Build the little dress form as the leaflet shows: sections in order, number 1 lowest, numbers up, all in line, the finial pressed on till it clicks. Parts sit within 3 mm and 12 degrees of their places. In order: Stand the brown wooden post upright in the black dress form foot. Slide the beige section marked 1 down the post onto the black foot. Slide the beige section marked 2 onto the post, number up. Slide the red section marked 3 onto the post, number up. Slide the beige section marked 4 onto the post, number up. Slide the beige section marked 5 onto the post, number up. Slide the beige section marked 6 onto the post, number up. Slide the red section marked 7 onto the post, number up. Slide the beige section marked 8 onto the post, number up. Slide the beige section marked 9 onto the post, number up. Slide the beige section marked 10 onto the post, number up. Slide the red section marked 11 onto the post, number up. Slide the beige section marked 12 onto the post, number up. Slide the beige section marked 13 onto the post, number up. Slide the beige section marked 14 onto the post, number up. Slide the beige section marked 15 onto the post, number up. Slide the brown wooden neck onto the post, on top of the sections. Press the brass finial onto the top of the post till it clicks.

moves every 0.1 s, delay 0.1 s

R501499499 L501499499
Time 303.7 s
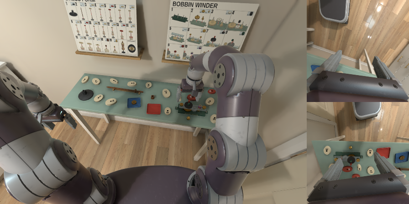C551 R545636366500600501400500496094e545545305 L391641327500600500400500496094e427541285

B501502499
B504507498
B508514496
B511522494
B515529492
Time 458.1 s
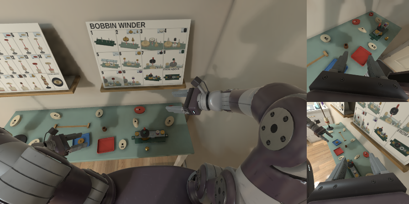C551 R517608341425552542538481590067e545535266 L414665324560560552565501424058e406567282

L546508527
L546508527501501500500
L546508527501502500500
L545508527
L545508527500501499500
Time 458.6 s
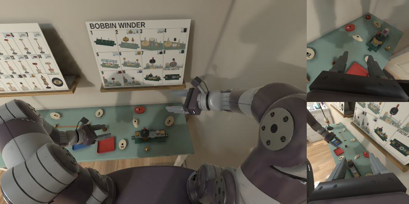C551 R517608341426552542538481590067e545535265 L439670339562561550562501421058e419570295

L546507528501502499500
L546507528
L545508527501501500500
L545508527500501500500
L546507528501502499500
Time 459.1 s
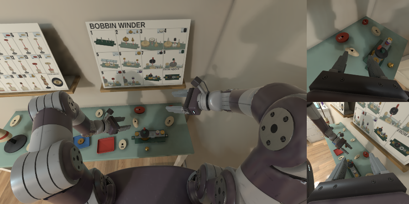C551 R517608341425552542538481590067e545535265 L464675355564561547559501419058e436575307

L546507528501502499500
L545507528
L545507527501501500500
L545507527501502500500
L545507528
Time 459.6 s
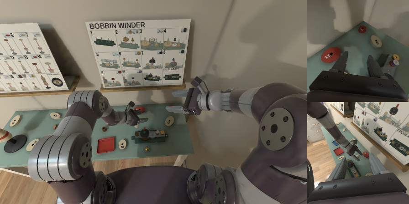C551 R517608341425552542538481590067e545535265 L489680370565561545556500417058e452583316

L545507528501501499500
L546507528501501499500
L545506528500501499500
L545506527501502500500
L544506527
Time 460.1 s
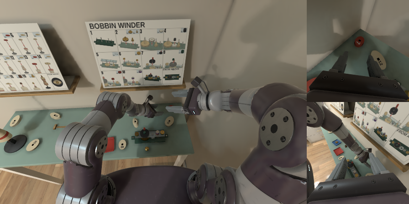C551 R517608341425552542538481590067e545535265 L514685386567561542553500415058e467594323

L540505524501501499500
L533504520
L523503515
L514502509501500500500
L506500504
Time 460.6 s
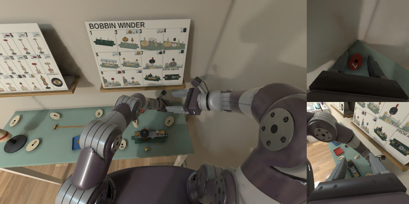C551 R517608340425552542538481590067e545535265 L532689396568561541551500414058e475604327

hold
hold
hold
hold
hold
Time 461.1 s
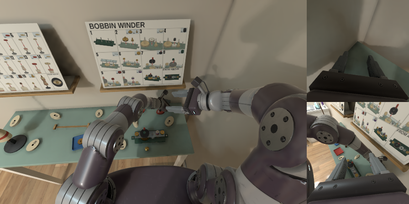C551 R517608340425552542538481591067e545535265 L533689397568560541551501414058e476605327

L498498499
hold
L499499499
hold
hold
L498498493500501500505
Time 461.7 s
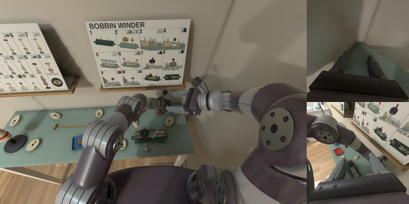C551 R517608340425552542538481591067e545535265 L533689397568560541551501414058e476605327

L496497484
L493494473500501500500
L490493464500503500500
L483494461499505500500
L476496466499506500500
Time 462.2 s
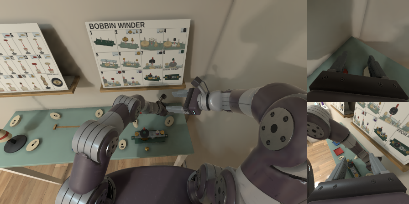C551 R517608340425551542538481591067e545535265 L527686382570560539548501412063e472596321

L471499484499506499500
L469502503499507499500
L474505519500506500500
L480506528500504500500
L486504524
